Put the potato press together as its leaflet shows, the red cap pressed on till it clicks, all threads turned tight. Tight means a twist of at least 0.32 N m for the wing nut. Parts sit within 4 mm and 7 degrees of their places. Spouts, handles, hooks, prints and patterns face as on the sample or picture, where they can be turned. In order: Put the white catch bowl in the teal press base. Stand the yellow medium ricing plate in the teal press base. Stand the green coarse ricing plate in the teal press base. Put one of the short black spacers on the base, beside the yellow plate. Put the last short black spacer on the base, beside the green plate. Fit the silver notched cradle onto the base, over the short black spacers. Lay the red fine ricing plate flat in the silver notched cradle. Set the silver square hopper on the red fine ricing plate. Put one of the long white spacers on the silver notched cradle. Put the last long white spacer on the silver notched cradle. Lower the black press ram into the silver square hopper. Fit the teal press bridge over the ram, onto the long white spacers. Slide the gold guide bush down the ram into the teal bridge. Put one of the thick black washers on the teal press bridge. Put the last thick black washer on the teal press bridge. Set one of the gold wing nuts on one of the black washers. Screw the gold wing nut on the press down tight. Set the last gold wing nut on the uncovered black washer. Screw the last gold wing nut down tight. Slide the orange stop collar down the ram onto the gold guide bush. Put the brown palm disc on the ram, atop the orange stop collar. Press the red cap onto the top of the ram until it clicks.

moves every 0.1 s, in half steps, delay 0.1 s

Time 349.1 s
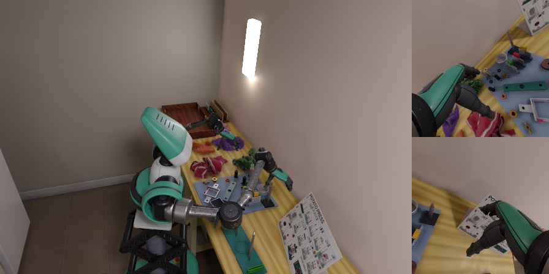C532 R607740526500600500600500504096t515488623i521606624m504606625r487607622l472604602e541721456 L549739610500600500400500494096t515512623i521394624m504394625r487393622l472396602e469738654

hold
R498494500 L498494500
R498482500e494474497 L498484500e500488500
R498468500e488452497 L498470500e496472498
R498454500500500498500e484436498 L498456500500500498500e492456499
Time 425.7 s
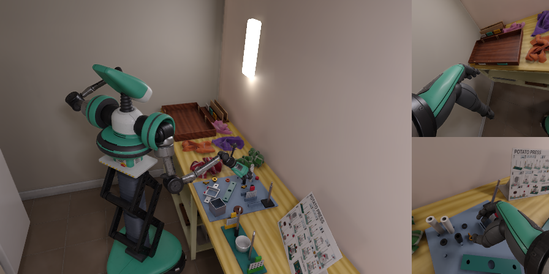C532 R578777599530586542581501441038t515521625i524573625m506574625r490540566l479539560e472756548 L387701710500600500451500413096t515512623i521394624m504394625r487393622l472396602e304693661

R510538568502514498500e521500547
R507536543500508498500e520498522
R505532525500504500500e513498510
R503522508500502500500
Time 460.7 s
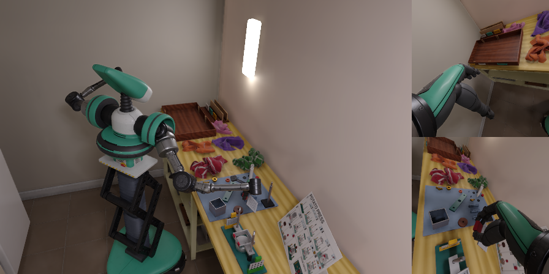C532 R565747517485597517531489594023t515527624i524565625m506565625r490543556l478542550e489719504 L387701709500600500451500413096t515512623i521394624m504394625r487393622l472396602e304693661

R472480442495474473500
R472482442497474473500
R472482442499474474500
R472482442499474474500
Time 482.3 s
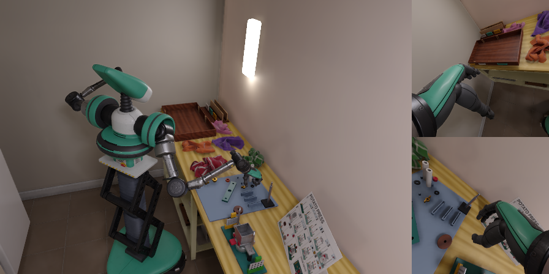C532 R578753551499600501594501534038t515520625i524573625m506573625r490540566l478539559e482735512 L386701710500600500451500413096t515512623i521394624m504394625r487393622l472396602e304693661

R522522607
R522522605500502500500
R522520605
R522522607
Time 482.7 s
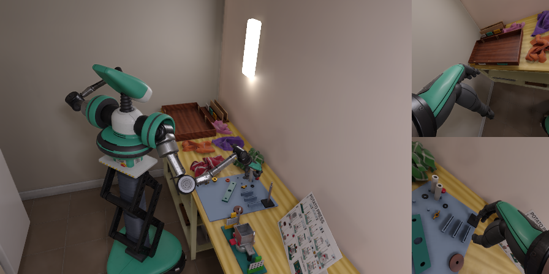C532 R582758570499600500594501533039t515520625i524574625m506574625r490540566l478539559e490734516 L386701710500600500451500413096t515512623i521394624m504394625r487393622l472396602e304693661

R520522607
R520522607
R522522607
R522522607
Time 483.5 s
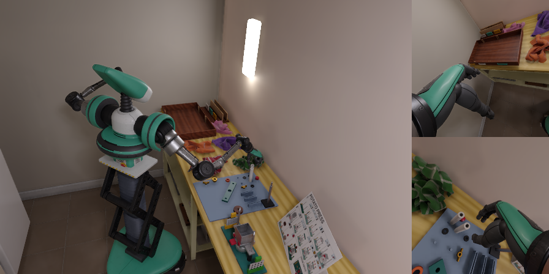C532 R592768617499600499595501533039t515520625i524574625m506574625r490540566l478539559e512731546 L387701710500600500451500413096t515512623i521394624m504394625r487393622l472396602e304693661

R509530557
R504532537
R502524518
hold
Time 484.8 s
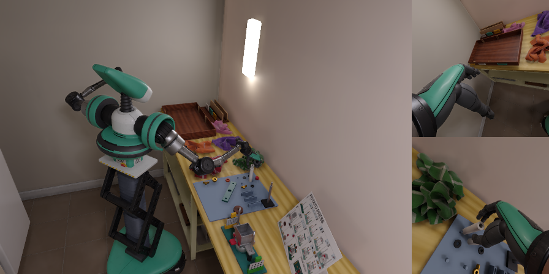C532 R594783625499600500595501532039t515520625i524574625m506574625r490540566l478539559e511734556 L387701710500600500451500413096t515512623i521394624m504394625r487393622l472396602e304693661

hold
Rt500504500i500497500m500498500
Rt500506500i500495500m500495500
Rt500506500i500495500
Rt500506500i500495500m500495500
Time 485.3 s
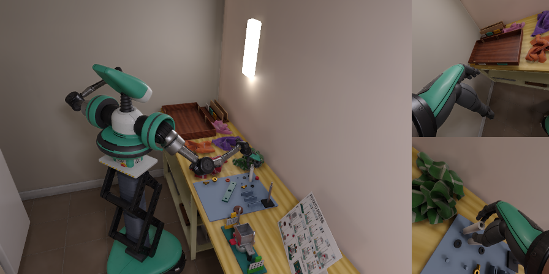C532 R594782625500600500595501532029t515525625i524569625m506569625r490540566l478539559e511734556 L387701710500600500451500413096t515512623i521394624m504394625r487393622l472396602e304693661

Rt500505500i500495500m500495500
Rt500505500i500495500m500495500
Rt500505500i500494500m500495500
Rt500505500i500494500m500495500
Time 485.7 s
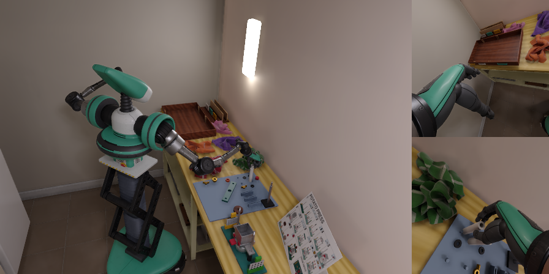C532 R594782625500600500595501532017t515531625i524563626m506563625r490540566l478539559e511734556 L386701710500600500451500413096t515512623i521394624m504394625r487393622l472396602e304693661

Rt500500499i500499499m500495500
Rt500503499i500497499m500499500
Rt501508498i499496499m500499499
Rt501513497i499494499m500498498r500500497l501501497
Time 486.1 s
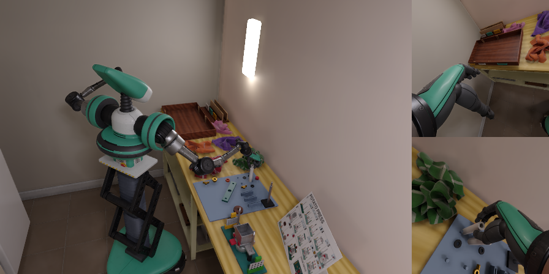C532 R594782625500600500595501532015t515531625i524561626m507561625r490540566l478539559e511734556 L387701710500600500451500413096t515512623i521394624m504394625r487393622l472396602e304693661

Rm500496498
Ri499493498r500500497
Rt501511497m499495498r500500497l500500498
Rl500500498
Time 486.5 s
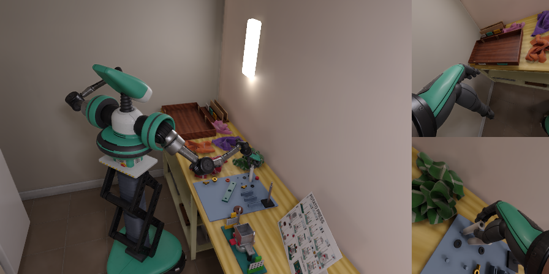C532 R594782625500600500595501532014t515533625i524561626m507562625r490540562l479540556e511734556 L386701710500600500451500413096t515512623i521394624m504394625r487393622l472396602e304693661

Rr500500497l500500498
R500496500t502512496m500495498r500500497l500501498
R498474500l500501498
R500446500i498493498r500501498l500501498
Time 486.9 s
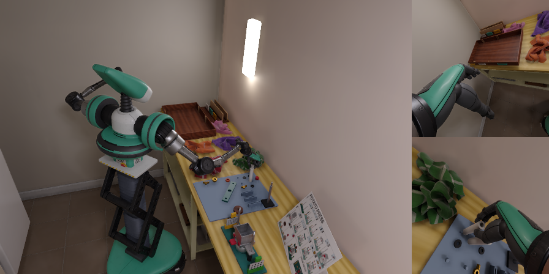C532 R594782625499600500595501532013t515533624i524561626m506561625r490540559l479540553e511734556 L387701710500600500451500413096t515512623i521394624m504394625r487393622l472396602e304693661

R500420498
R498404496
R494396483t501511497r499501499l500501499
R492398467500502500500
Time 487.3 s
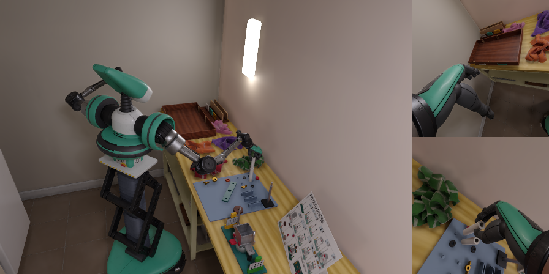C532 R593762624500600500595500532013t515533624i524561626m506561625r490541557l478541552e515730552 L387701710500600500451500413096t515512623i521394624m504394625r487393622l472396602e304693661

R485416442500504502500e508476447
R479434421500506502500r500501499
R473454404
R472470398500506502500
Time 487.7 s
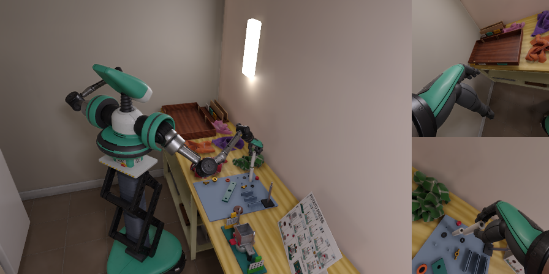C532 R589747609500600500596500529013t515533624i524561626m506561625r490542556l478542551e513726539 L387701710500600500451500413096t515512623i521394624m504394625r487393622l472396602e304693661

R472478394498506502500
R470480394498506502500
R470480394498506502500
R470480394500506502500
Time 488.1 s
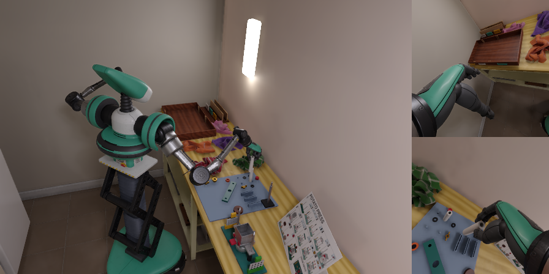C532 R583743590499600500597501526013t515533624i524561626m506561625r490542556l478542551e506730529 L387701710500600500451500413096t515512623i521394624m504394625r487393622l472396602e304693661

R472480394500506500500
R472480392498508500500
R470480392498508502500
R470480394498506502500t500512497r500501500e455508471
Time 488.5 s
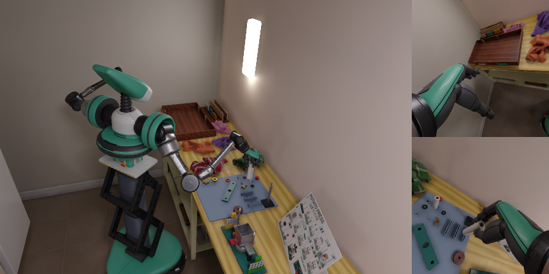C532 R576738565500600501598500521013t515533624i524561626m506561625r490542556l478542551e493736521 L387701710500600500451500413096t515512623i521394624m504394625r487393622l472396602e304693661

R470480394498506502500
R472480392500506502500
R472482392500506502500
R470480394498506500500
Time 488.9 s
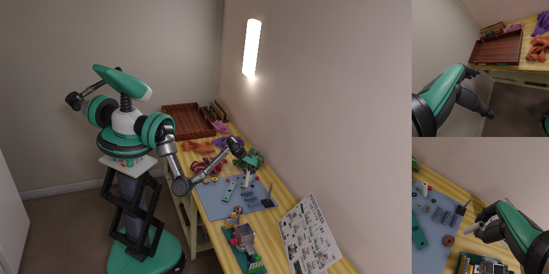C532 R571734546499600502598500518013t514533625i524561626m506561625r490543556l478542551e486737517 L386701710500600500451500413096t515512623i521394624m504394625r487393622l472396602e304692661

R470478396498506500500
R472478396500506502500
R472480398500506502500
R473482400500506502500
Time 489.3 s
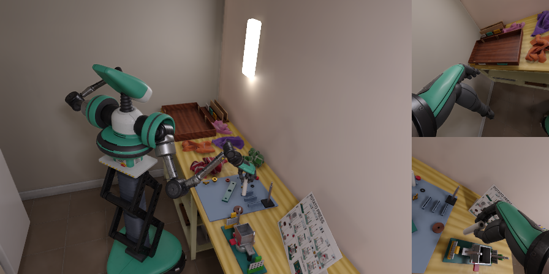C532 R563729521499600502599501513013t514533625i524561626m506561625r490543556l478542551e479737513 L386701710500600500451500413096t515512623i521394624m504394625r487393622l472396602e304693661

R476484411498506500500
R478488425498504500500
R483498442500504500500
R488506460
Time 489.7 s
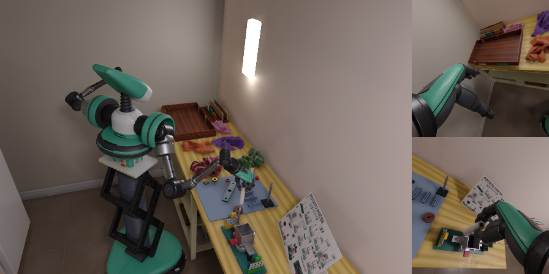C532 R559727505500600502599500510013t514533625i524561626m506561625r490543556l478542551e476736511 L386701709500600500451500413096t515512623i521394624m504394625r487393622l472396602e304692661

R494506479
R499502494498502502500
hold
hold
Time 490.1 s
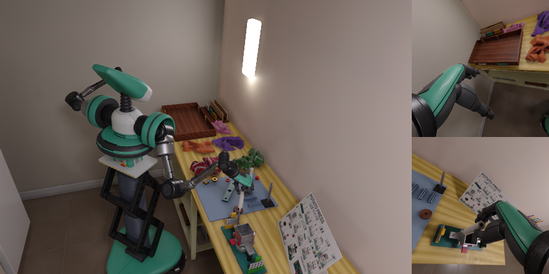C532 R558728502499600501600501509013t514533625i524561626m506561625r490543556l478542551e475736510 L387701710500600500451500413096t515512623i521394624m504394625r487393622l472396602e304692661

R500498500
hold
hold
hold
R500502502502500498500
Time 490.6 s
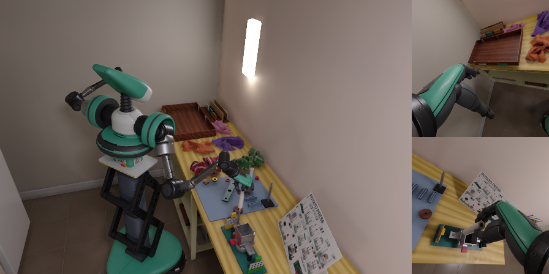C532 R558728502499600501600501509013t514533625i524561626m506561625r490543556l478542551e475736510 L386701710500600500451500413096t515512623i521394624m504394625r487393622l472396602e304692661

R500506502504500498500
R498510502504500496500
R498510502504500496500
R500510500
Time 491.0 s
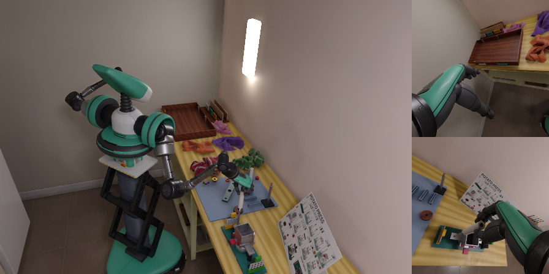C532 R558729502501600504600499509013t514533625i524561626m506561625r490543556l478542551e475737511 L387701710500600500451500413096t515512623i521394624m504394625r487393622l472396602e304692661

R500510500
R500512500
R500512500
R500510500
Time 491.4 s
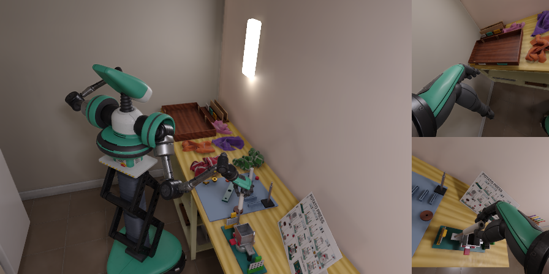C532 R558732502501600505600498509013t514533625i524561626m506561625r490543556l478542551e473739512 L387701710500600500451500413096t515512623i521394624m504394625r487393622l472396602e304692661

R500510500
R500512500
R500512500
R500510500
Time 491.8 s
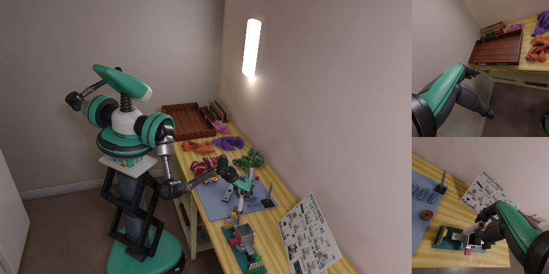C532 R558734502501600505600498509013t514533625i524561626m506561625r490543556l478542551e472740513 L386701710500600500451500413096t515512623i521394624m504394625r487393622l472396602e304692661

R500510500
R500508500
R500504500
hold
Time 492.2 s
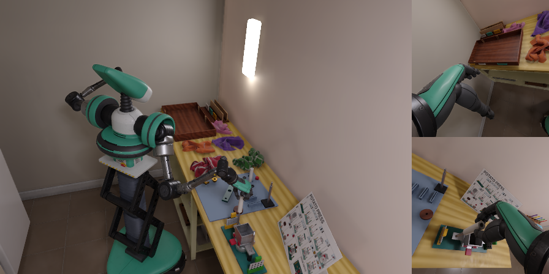C532 R558736502501600505600498509013t514533625i524561626m506561625r490543556l478542551e471741514 L387701710500600500451500413096t515512623i521394624m504394625r487393622l472396602e304692661

hold
R500522500
R500544500
R500556502
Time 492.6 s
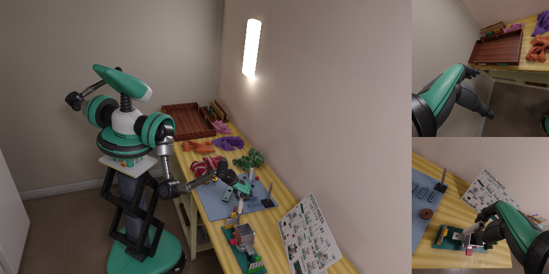C532 R558740502501600505600499509013t514533625i524561626m506561625r490543556l478542551e470741514 L386701710500600500451500413096t515512623i521394624m504394625r487393622l472396602e304692661

R500560500
R500562500
R500562500
R500558500
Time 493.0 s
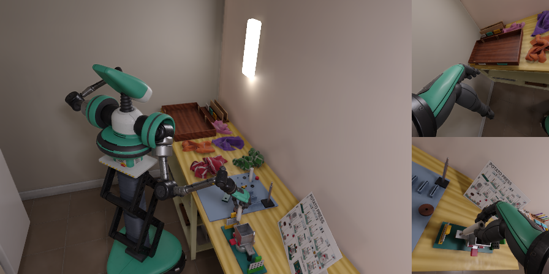C532 R558753503501600505600498509013t514533625i524561626m506561625r490543556l478542551e465745518 L387701710500600500451500413096t515512623i521394624m504394625r487393622l472396602e304693661

R500554500
R500544502
R498534502
R498516500
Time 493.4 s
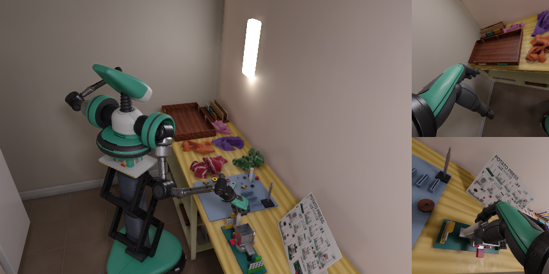C532 R558764503501600505600498509013t514533625i524561626m506561625r490543556l478542551e461748522 L387701710500600500451500413096t515512623i521394624m504394625r487393622l472396602e304692661

R500504500
Ri499492497
hold
R500500500t501509498i499494498m500496499
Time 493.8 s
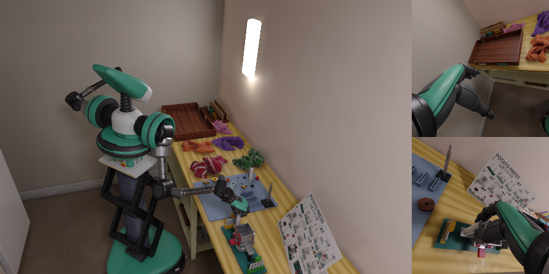C532 R558765503501600505600498509013t514533625i524560626m506561625r490543556l478542551e461748523 L386701710500600500451500413096t515512623i521394624m504394625r487393622l472396602e304692661

Rt501503500i499498500m500499500
Rt500499500i500501500m500501500
Ri500502500m500501500
Rt500498500i500502500m500502500
Rt500498500i499503500m500503500
Rt500494500i499506500m500506500r500499501l500499501
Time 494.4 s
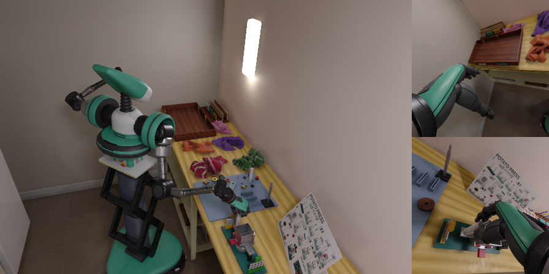C532 R558765503501600505600498509018t514530625i524563626m506564625r490543556l478542551e461748523 L386701710500600500451500413096t515512623i521394624m504394625r487393622l472396602e304693661

Rt501493500i500507500m500507500r500500503l500500503
Ri500504500m500504500r500498506l500499504
Rr500499503l501498506
Rt500500499r500497504l501498503
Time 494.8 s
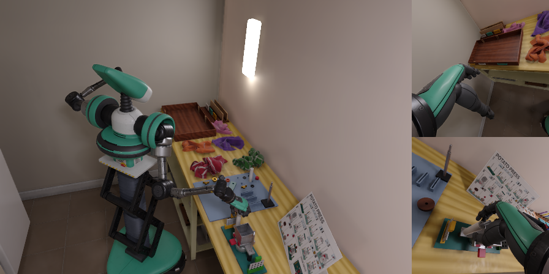C532 R558765503501600505600498509031t515524625i524570626m506570625r490541561l478541555e461748523 L386701710500600500451500413096t515512623i521394624m504394625r487393622l472396602e304692661

Rr500498503l500500502
Rr500499503l500500502
Rr500500502
hold
Rr500501501l501499501
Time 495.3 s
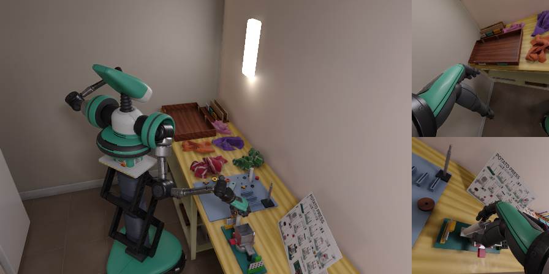C532 R558765503501600505600498509031t515524624i524570626m506570625r490540565l479539560e461748523 L386701710500600500451500413096t515512623i521394624m504394625r487393622l472396602e304692661

Rr500501501
R500494500
R500474500
R502452504t500497500i500503499m500502500
R509446527t500496500m500503500
R516454556500504500500i500503500
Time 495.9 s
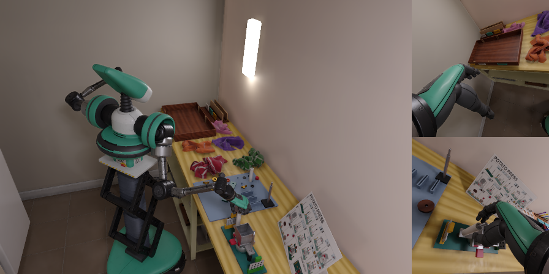C532 R558760503501600505600498509032t515523624i524570626m506571625r490540566l479539560e462747521 L386701710500600500451500413096t515512623i521394624m504394625r487393622l472396602e304692661

R523480583500506502500
R527502598500506502500
R530514602500506500500
R530516602500506500500
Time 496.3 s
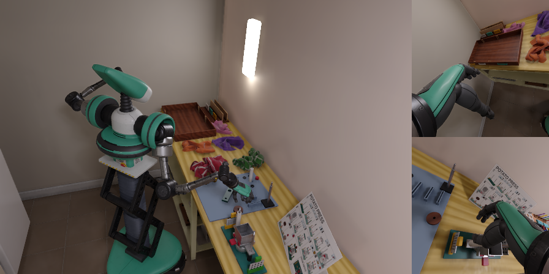C532 R564755522501600504600499505038t515520624i524573626m506573625r490540566l479539560e467749525 L386701710500600500451500413096t515512623i521394624m504394625r487393622l472396602e304692661

R530514602500506500500
R530514604498506500500
R528514604498508500500
R528514602500508500500
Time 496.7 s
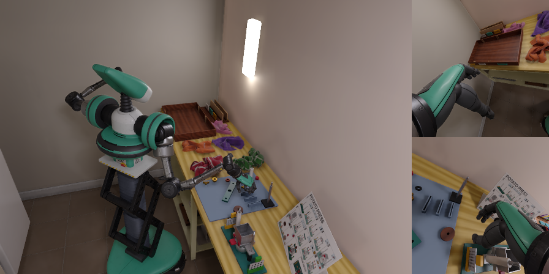C532 R570758544501600503600500500038t515520624i524573626m506573625r490540566l479539560e473751532 L386701709500600500451500413096t515512623i521394624m504394625r487393622l472396602e304692661

R528514602500506500500
R528516602500506500500
R530516602500506500500
R530514602500506500500e542496541
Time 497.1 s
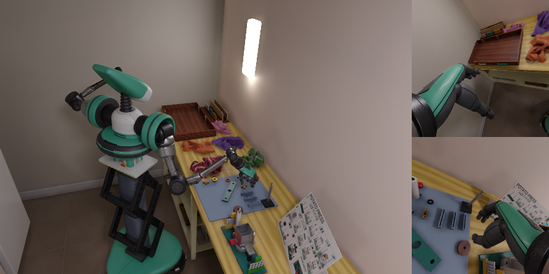C532 R576761565500600502600500494038t515520624i524573626m506573625r490540566l479539560e481752541 L386701710500600500451500413096t515512623i521394624m504394625r487393622l472396602e304692661

R528514602500506500500
R528514602500508500500
R528514602500508500500
R528514602500506500500
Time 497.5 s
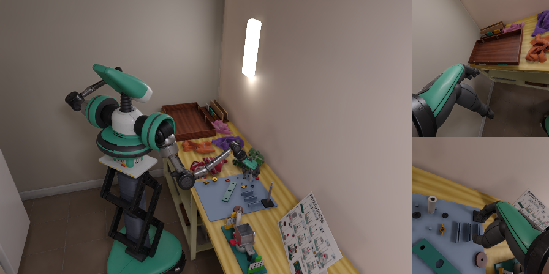C532 R582764584500600501599500489038t515520624i524573626m506573625r490540566l479539560e488751549 L386701710500600500451500413096t515512623i521394624m504394625r487393622l472396602e304693661

R529516600500506500500
R527516596500506498500
R524518585500506498500
R520522571
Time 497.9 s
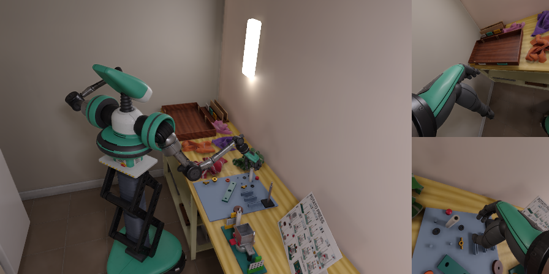C532 R588767605500600500599500484038t515520624i524573626m506573625r490540566l479539560e496747564 L387701710500600500451500413096t515512623i521394624m504394625r487393622l472396602e304693661

R513526548500502500500
R507528527
R503518510
R500506502
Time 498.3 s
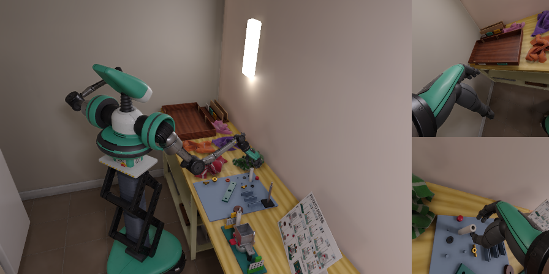C532 R592773617500600500598500482038t515520624i524573626m506573625r490540566l479539560e499744572 L387701710500600500451500413096t515512623i521394624m504394625r487393622l472396602e304693661

hold
hold
hold
R500518500500502500500
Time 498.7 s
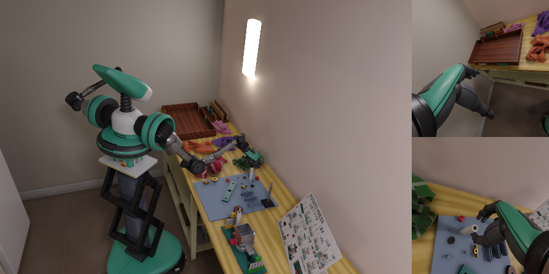C532 R592774617500600500598500482038t515520624i524573626m506573625r490540566l479539560e499744572 L386701710500600500451500413096t515512623i521394624m504394625r487393622l472396602e304693661

R500538500
R500542500
R500532498
R500518498
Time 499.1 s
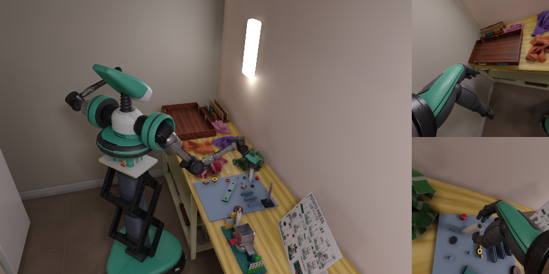C532 R592781617500600500598500481038t515520624i524573626m506573625r490540566l479539560e497745572 L387701710500600500451500413096t515512623i521394624m504394625r487393622l472396602e304693661

R500506500
hold
R500500500t500503500i500497500m500497500
Rt500505500i500495500m500495500
Ri500495500m500495500
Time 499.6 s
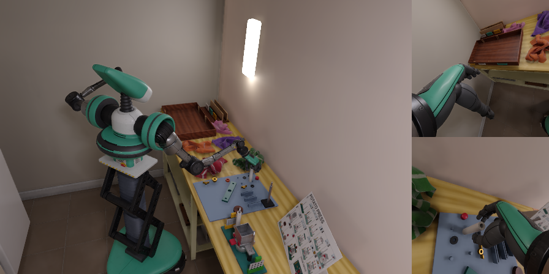C532 R592782617500600500598500481037t515521624i524572626m506572625r490540566l479539560e497745572 L386701710500600500451500413096t515512623i521394624m504394625r487393622l472396602e304693661

Rt500504500i500494500m500495500
Rt500504500i500494500m500495500
Ri500494500m500495500
Rt500504500i500494500m500495500
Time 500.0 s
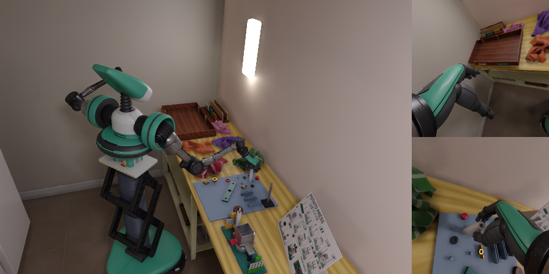C532 R592782617500600500598500481022t515527624i524564626m506565625r490540566l479539560e497745572 L386701710500600500451500413096t515512623i521394624m504394625r487393622l472396602e304693661

Rt500504500i500494500m500495500
Rt500504500i500494500m500495500
Rt500499500i500499499m500495500
Rt501504499i499497499m500499499
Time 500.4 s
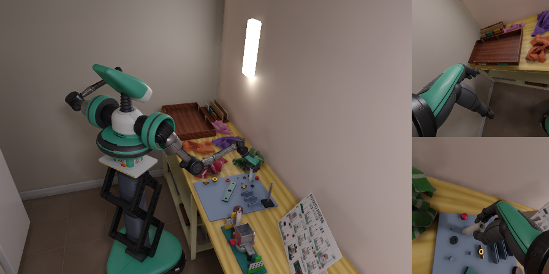C532 R592782616500600500598500481016t514528625i524559626m506560626r490540566l479539560e497745572 L386701710500600500451500413096t515512623i521394624m504394625r487393622l472396602e304693661

Rt501509497i499496498m500498498r500500498l500500498
Rt501511497r500500497
Rt501509498i499495499l501500497
Ri499494498m500497498r500500497
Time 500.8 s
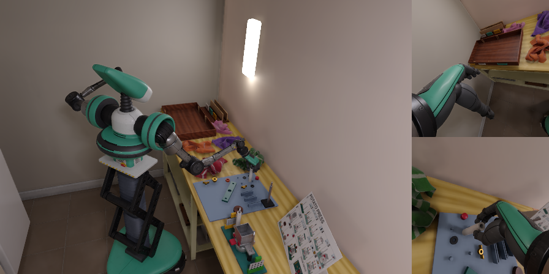C532 R592782616500600500598500481015t515530624i524559626m506559625r490540564l479539558e497745572 L387701710500600500451500413096t515512623i521394624m504394625r487393622l472396602e304693661

Rr500500497l501500497
Rm500496499r500500497
R500494500t500509498r500500497l500500498
R500470500r500500497l500500498
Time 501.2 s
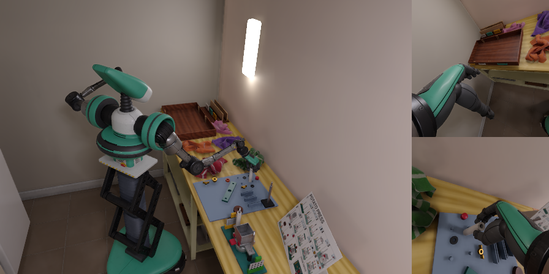C532 R592782616500600500598500481014t515530624i524559625m506559625r491540561l480539555e497745572 L386701710500600500451500413096t515512623i521394624m504394625r487393622l472396602e304693661

R499446492t500510498l500501498
R494438461502502500500r499501498l500501498
R490442426502504500500t501510497m500496498
R489452402500504500500t501511497l500501499
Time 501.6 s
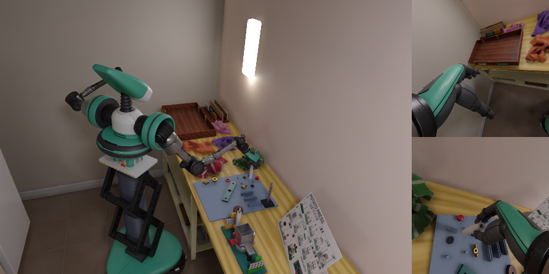C532 R591772611500600501598500480014t515530624i524559625m506559625r490540557l479540552e497746567 L387701710500600500451500413096t515512623i521394624m504394625r487393622l472396602e304693661

R486460394500506500500i499494498m500495498r500501499e487512436
R484464391l500501499
R486464392498506500500r500502499l500501499
R486466392498506502500
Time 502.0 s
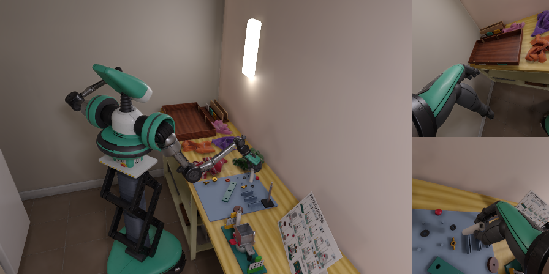C532 R588764592501600501597500477014t515530624i524559625m506559625r490541556l478541551e494748557 L387701709500600500451500413096t515512623i521394624m504394625r487393622l472396602e304693661

R486466392500506502500
R487464390
R485466389500504500500
R486466392498506500500
